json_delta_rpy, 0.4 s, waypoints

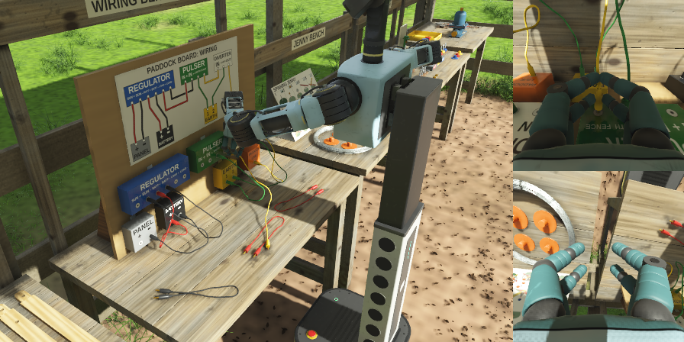R 298 -403 237, 7 2 -100, -18 98 1, 36, tips 19 -26 131, 19 26 131, -19 26 131, -19 -26 131. L 533 94 207, 2 1 -100, -1 100 0, 0, tips 18 8 129, 19 -5 129, -19 -11 131, -19 12 130. Base. Camera -414 1304 992, 50 -71 -49, -83 -56 -2

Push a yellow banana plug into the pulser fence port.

{"right": {"position": {"x": 0.2, "y": 0.0, "z": -0.1}, "thumb": {"thumb_x": 0.0, "thumb_y": -0.2, "thumb_z": 0.1}, "index": {"index_x": 0.0, "index_y": 0.1, "index_z": -0.1}, "middle": {"middle_x": 0.0, "middle_y": 0.0, "middle_z": -0.1}, "ring": {"ring_x": 0.0, "ring_y": 0.0, "ring_z": -0.1}}, "left": {"position": {"x": 11.5, "y": 1.2, "z": -0.4}, "rotation": {"roll": 0.0, "pitch": -0.1, "yaw": 0.0}, "thumb": {"thumb_x": 0.0, "thumb_y": -21.0, "thumb_z": -12.0}, "index": {"index_x": 0.0, "index_y": 27.9, "index_z": -19.9}, "middle": {"middle_x": 0.0, "middle_y": 34.9, "middle_z": -23.0}, "ring": {"ring_x": 0.0, "ring_y": -35.0, "ring_z": -23.0}}, "base": {"forward": 0.1, "left": 0.2, "turn_left": 0.0}}
